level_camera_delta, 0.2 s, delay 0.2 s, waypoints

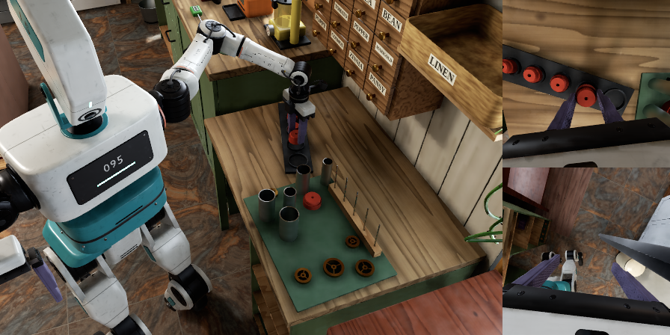R -426 732 354, 0 100 0, -84 0 -54, 128. L 138 1064 1173, 0 100 1, 48 1 -88, 51. Base. Camera 1128, -1 72 69, 100 2 0

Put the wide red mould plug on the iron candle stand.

R500500500499499500500 L501509498500500500494 B499500500
